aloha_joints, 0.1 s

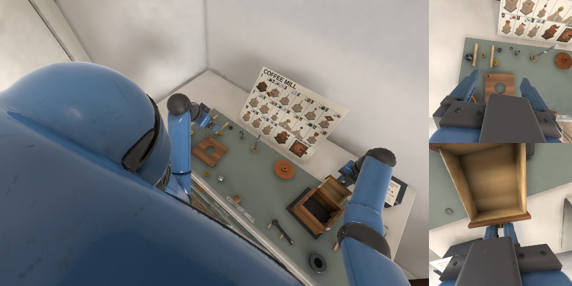R joints -5 41 49 0 -90 -166, 662 -168 49, 1 -1 -100, 17 99 0, 17. L joints 40 1 132 25 -106 -32, 437 397 205, 57 -5 -82, -9 -100 0, 94. Torso joints 654. Base. Camera 82 47 807, 40 37 -84, 67 -74 0
[0.695, 0.020, 2.312, 0.431, -1.848, -0.559, 1.00, -0.085, 0.711, 0.864, -0.006, -1.568, -2.890, 0.18, 0.654, 0.000, 0.000, 0.000]

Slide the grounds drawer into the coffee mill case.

[0.695, 0.020, 2.311, 0.432, -1.848, -0.559, 1.00, -0.089, 0.684, 0.913, -0.005, -1.602, -2.886, 0.08, 0.655, 0.000, 0.000, 0.000]
